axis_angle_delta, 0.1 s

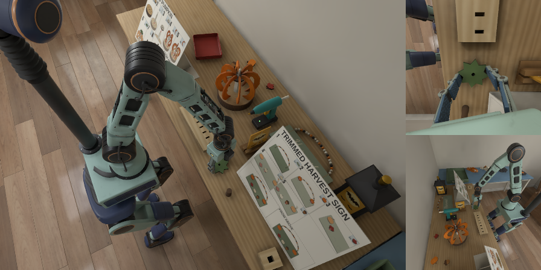R 352 -128 21, 0 0 -100, 97 26 0, 71. Base. Camera 88 -495 1061, 22 43 -87, 89 -45 0

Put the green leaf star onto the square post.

position: 0.0 0.0 0.5; rotation: -0.34 -0.85 -0.39 0.1; gripper: 6.1
base: 0.0 0.0 0.0
